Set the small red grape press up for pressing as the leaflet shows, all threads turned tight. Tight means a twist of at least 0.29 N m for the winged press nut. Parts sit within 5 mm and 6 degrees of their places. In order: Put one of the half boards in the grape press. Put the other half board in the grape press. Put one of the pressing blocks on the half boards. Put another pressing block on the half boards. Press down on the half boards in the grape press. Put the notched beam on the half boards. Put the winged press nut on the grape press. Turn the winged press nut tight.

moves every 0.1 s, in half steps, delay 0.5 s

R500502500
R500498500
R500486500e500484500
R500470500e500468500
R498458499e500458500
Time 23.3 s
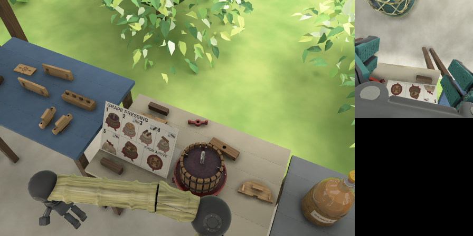C554 R401762335501600500416501554112e519713317

R498450499e499454497
R500454500e501456498
R500458500e500458500
R500462500e500460500
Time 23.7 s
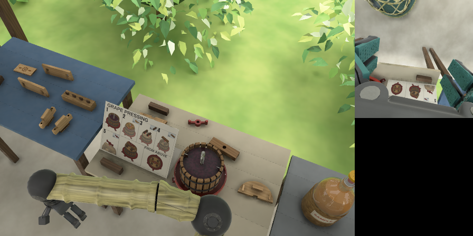C554 R401759336501600500416501554112e519712317

R500464500e500460500
R500462500e500460500
R500460500e500460500
R500464500e500462500
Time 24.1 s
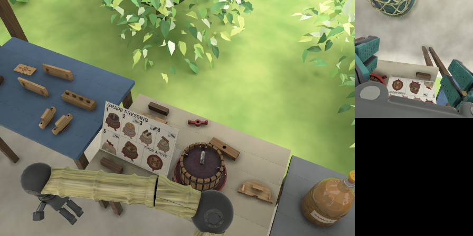C554 R401748335501600500416501554112e519702316

R500472500e501464503
R500482500e501472503
hold
hold
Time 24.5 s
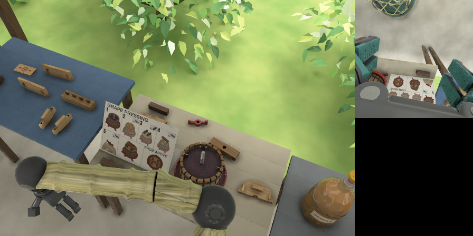C554 R401739335501600500416501554112e519693316

hold
hold
hold
B503500503
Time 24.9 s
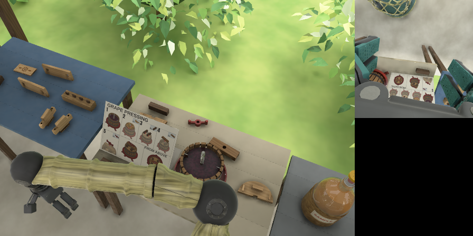C554 R401734335501600500416501554112e519685317

R500502500 B511500513
B524501528
R500504506 B537501542
B548502553
B555503563
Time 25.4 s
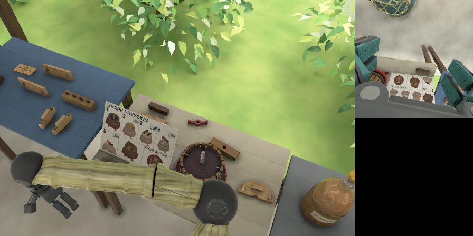C554 R401734335501600500416501554112e519685317

B560504568
B562504569
B560504565
R499502497 B555503560
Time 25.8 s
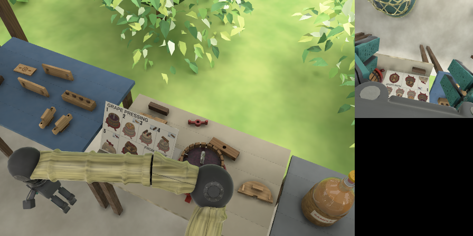C554 R398734341501600501412500548112e517685332

B545502549
B534501538
R500500496 B521501524
R502500496
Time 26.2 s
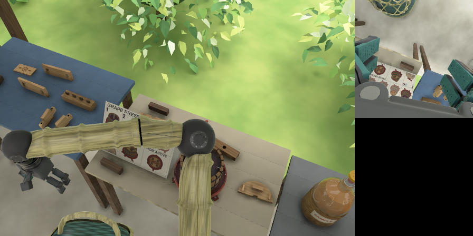C554 R388734354501600500404501529112e507685369

R503500497
hold
R500502500
hold
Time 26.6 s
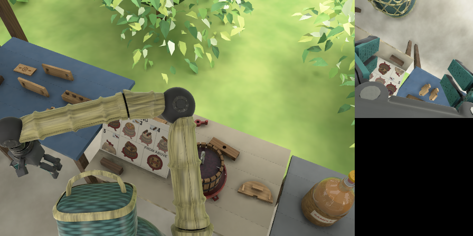C554 R378734364501600500401501514112e492685398

hold
hold
hold
hold
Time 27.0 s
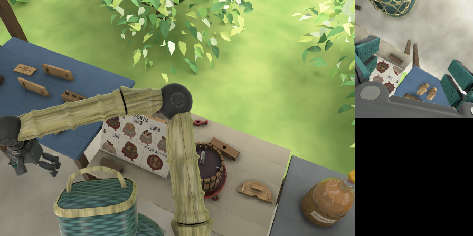C554 R378734364501600501401501513112e493685399

hold
R516502529500502500460
R534504560500508500460
R549508590500520500460
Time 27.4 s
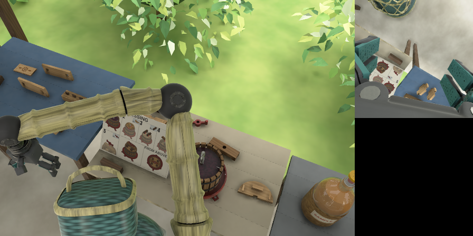C554 R378734364501600500401501513112e493685399

R557510606500532500460
R559514612500550500474
R561516613500566500500
R561520613500582500500
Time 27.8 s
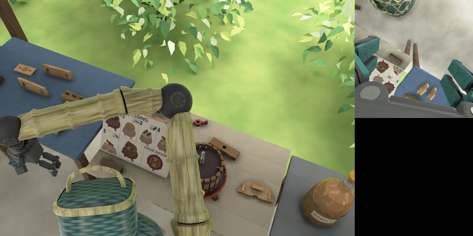C554 R379734366501600501401501513110e494686399

R559522612500592500500
R558524609501598498500
R557528606501600498500
R555532606502600501500
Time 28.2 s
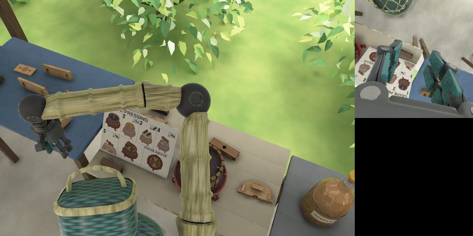C554 R393737391501600500410501543049e514689402

R555534606502600501500
R555538606501602498500
R554542603501600498500
R552546602502600501500
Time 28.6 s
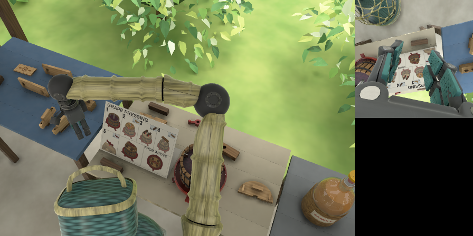C554 R406742415501600499458502591049e526686399

R553550600502600501500
R554556599501600498500
R550560597501600498500
R547566596503600499500
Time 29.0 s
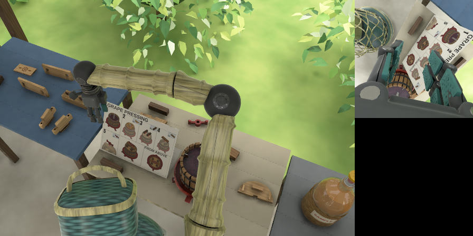C554 R417748435500600498524501597049e531684397

R546572591503600499500
R546578587502600501500
R543582583500600500500
R539588577501600498500
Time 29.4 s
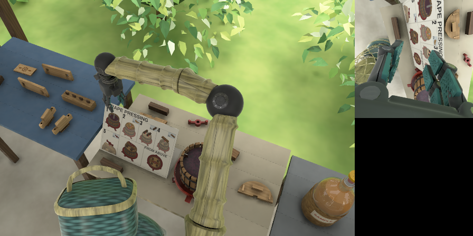C554 R430759457500600498584501555049e532685397

R534596573501600498500
R532600568503600499500
R529606560503600499500
R526614552502598501500
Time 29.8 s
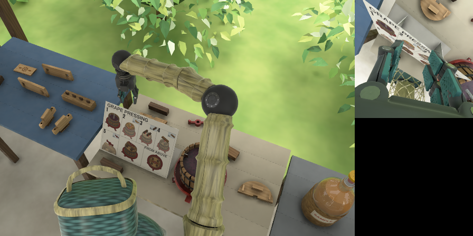C554 R440774477499600499598500482049e529688400

R522620546500592500500
R517624537500578500500
R512628529503564499500e461562527
R507626520503546499500e464564524
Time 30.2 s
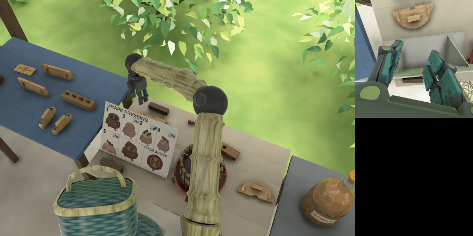C554 R449794493500600499559499419049e522696406

R503618512503530499500e473568523
R500600504502516501500e481558518
R497574501502506501500e490544513
R494540498e492524508
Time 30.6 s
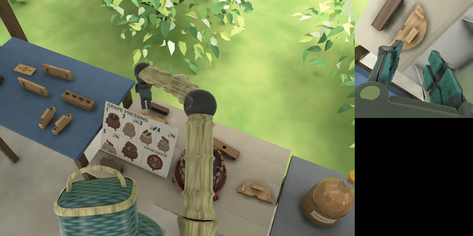C554 R455819503500600499495499400049e514709413

hold
R498502499
R500500500500500500500
R501502498
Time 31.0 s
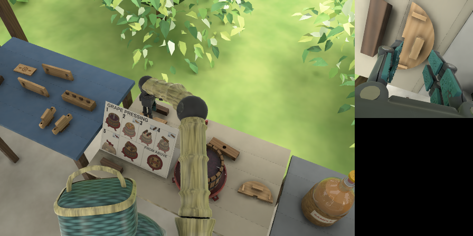C554 R457845507500600500469500405049e508726418

R500508496500504500500
R499512491500506500500
R499522491500506500500
R500530494500504500500
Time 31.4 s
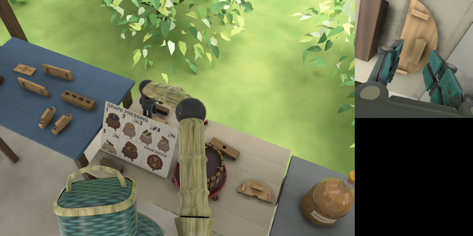C554 R456848507500600500469500405049e508727419

R499538497
R498538499
R499530497
R501518498500502500460
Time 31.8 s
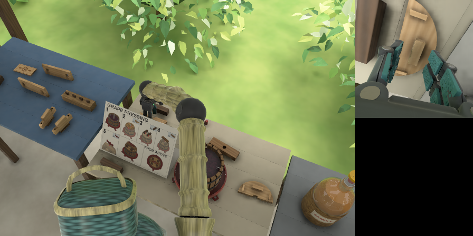C554 R456850506500600500467500406049e508727419

R502508501500502500460
R500506500500500500460
R500504500500500500467
R500502500
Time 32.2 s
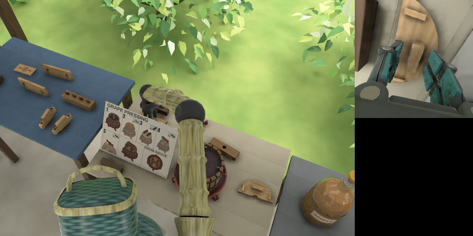C554 R456857505500600500465500406049e507731420

hold
hold
hold
hold
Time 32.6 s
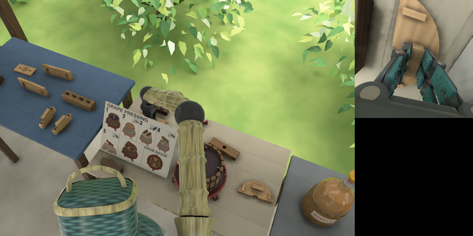C554 R457859505500600500465500406020e507733420

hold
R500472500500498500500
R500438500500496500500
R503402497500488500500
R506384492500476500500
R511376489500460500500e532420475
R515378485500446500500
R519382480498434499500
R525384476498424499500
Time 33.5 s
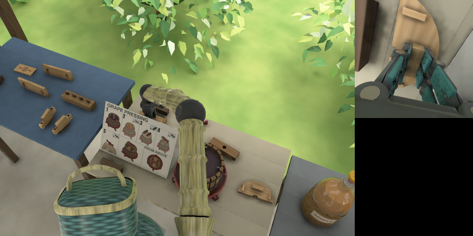C554 R457853505500600500466500406020e508728419

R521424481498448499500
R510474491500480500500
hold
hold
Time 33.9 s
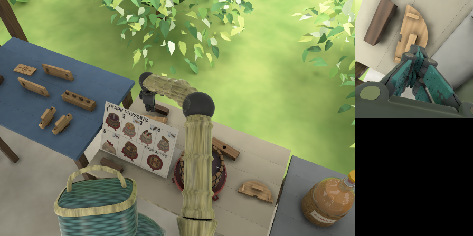C554 R459824502500600501500501400000e519708412

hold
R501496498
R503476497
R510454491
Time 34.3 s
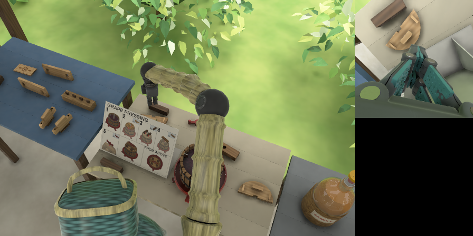C554 R463811499500600501530501405000e525703409

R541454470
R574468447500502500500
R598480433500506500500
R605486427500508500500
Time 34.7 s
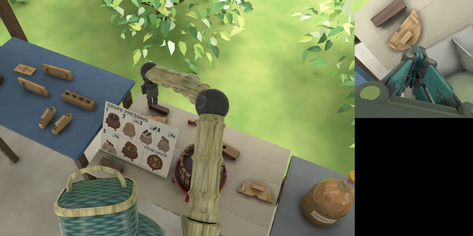C554 R463810499500600500530500405000e525702408

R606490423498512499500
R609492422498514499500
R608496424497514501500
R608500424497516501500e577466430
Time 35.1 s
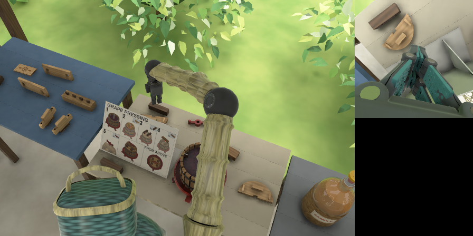C554 R471802493500600501529501404000e534694403

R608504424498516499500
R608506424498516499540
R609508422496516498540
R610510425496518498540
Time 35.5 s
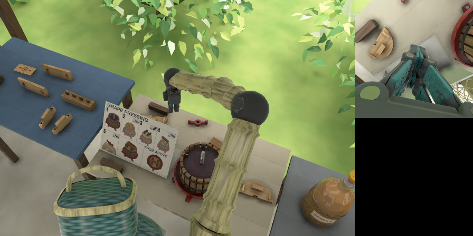C554 R497799475500600501520501402000e558682385

R609514427498516499530
R608518424498516499500
R608520424499516497500
R607524426499516497500
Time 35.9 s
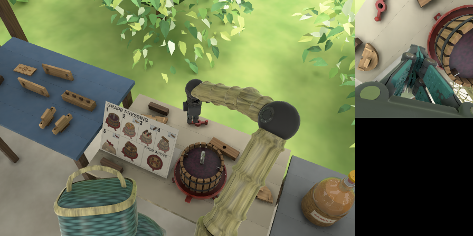C554 R517799460499600501510501400000e571677373

R605530425498516499500
R605534425498516499500
R605540427499518497500
R602546428499518497500
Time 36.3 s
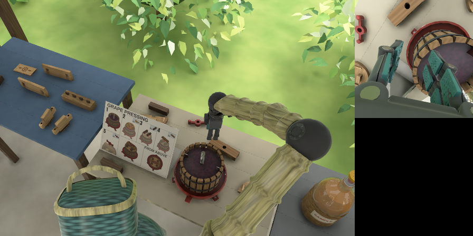C554 R541802443499600501497501400049e586675355

R599554431498516499500
R595564434498514499500
R591578438499514497500
R580590445499512497500
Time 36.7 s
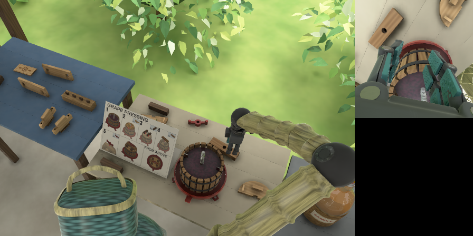C554 R563807427499600501485501401049e600677337

R561600458499508497500
R545606469499506497500
R527594483
R509572493
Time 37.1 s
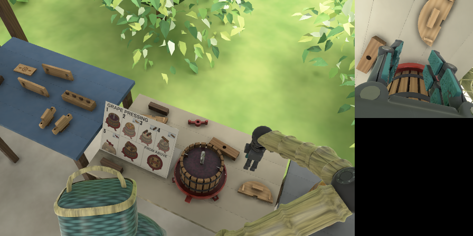C554 R587821410499600501472500404049e612685322

R502538496
R499512497
hold
hold
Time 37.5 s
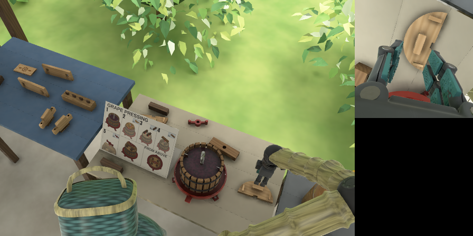C554 R599842402499600500467500406049e617694326

hold
hold
hold
R497502501
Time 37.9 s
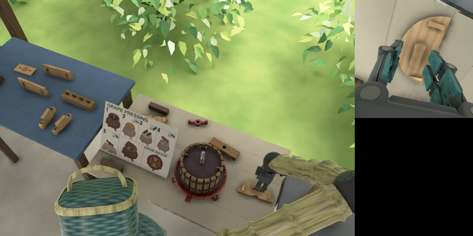C554 R600849401500600500467500406049e617696329

hold
hold
hold
R495504496
R491510490
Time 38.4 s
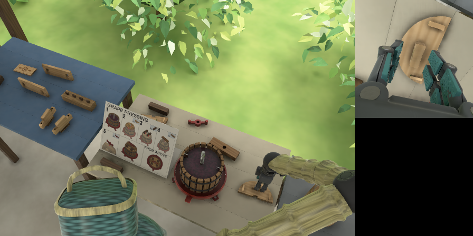C554 R600849401500600500467500406049e617696329

R491520490
R492528492500502500500e503514514
R494536498
R498536499
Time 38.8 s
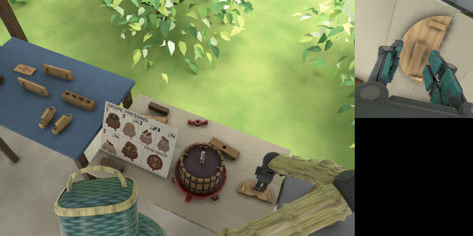C554 R599849401500600500467500406049e617696330

R500526500
R498516499500500500460
R498508499500500500460
R498504499500500500460
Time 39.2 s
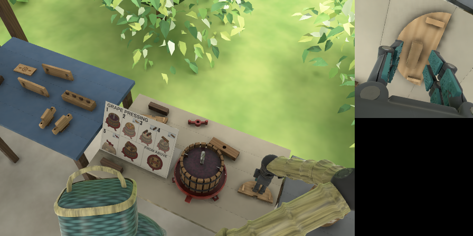C554 R598853399500600500466500406049e617697332

hold
R498502499
hold
R500502500500500500465
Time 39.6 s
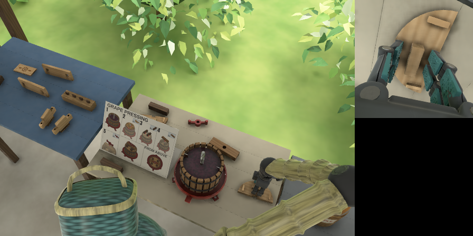C554 R598859399500600500466500406049e617701336

hold
hold
R498468499
R496432500
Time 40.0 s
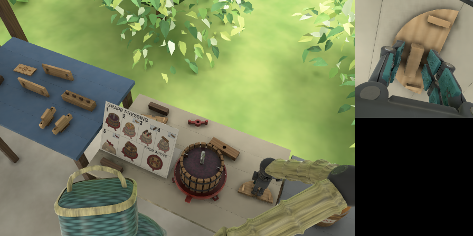C554 R598859399500600500466500406035e617701336

R490398504
R482378507
R470372514
R463376517
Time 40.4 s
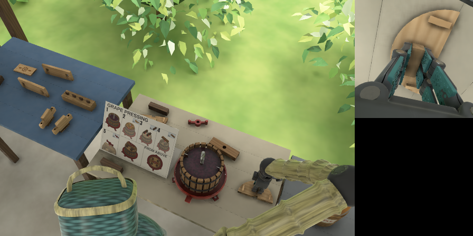C554 R598859399500600500466500406020e617701336

R454380522
R447382528
R439386533500502500500
R431392536500504500500
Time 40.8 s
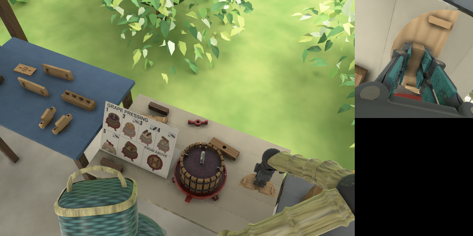C554 R595836401500600501466501406020e615690324

R421400538
R416406540499504502500e459462515
R408418544499506502500e456464527
R401430550
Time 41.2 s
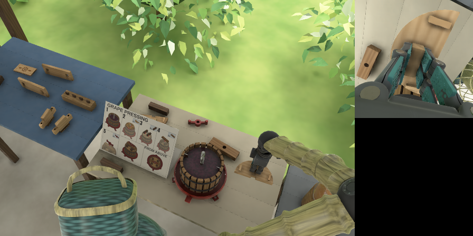C554 R585810406500600500466500406020e608678315

R392452555499504502500
R387476557499506502500
R395518554
R409560546
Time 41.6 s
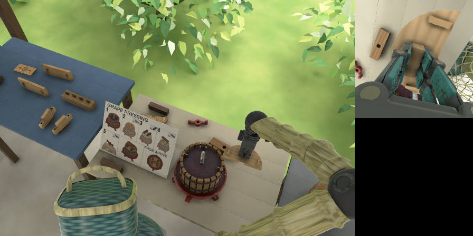C554 R569789414500600500462500407020e598667316

R434594533
R459606520
R479594509
R492572503
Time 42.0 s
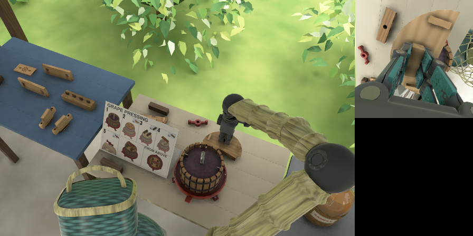C554 R546780426501600499459500409020e585659329

R496540500
hold
hold
hold
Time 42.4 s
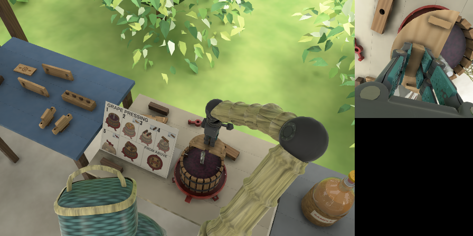C554 R534802432500600499459499409020e574663353

hold
R497502497
R495504491
R494504489
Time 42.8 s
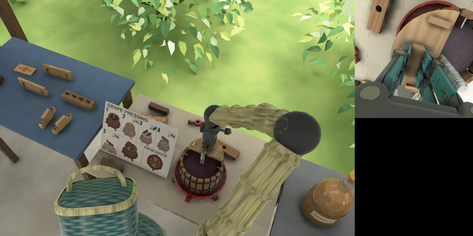C554 R533807432500600500459500409020e573665356

R496502490501502498500
R495502491
R493504491
R494504489
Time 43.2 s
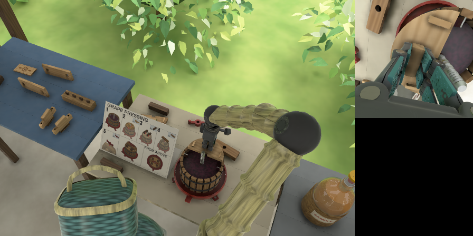C554 R533807432500600500459500409020e573665356

R494504489
R493504491
R493504491
R496506494
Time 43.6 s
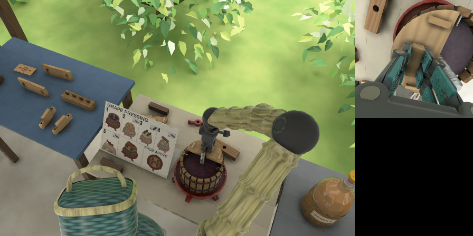C554 R532808429501600500458500409020e571663356

R498508495
R499512497
R498512499
R499512502
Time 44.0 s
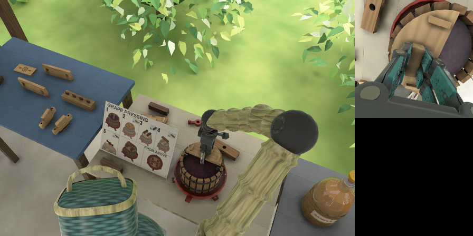C554 R531808428501600500458500409020e570663355

R500512500
R500512500
R498510499
R498510499
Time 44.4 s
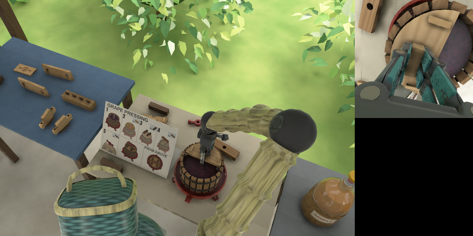C554 R531810427501600500458500409020e570663356

R498512499
R500512500
R500512500
R498512499
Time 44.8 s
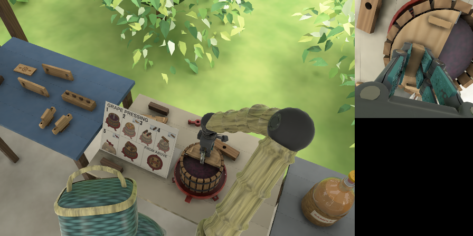C554 R531813427500600500458500409020e569664359

R498512499
R500512500
R500500500
hold
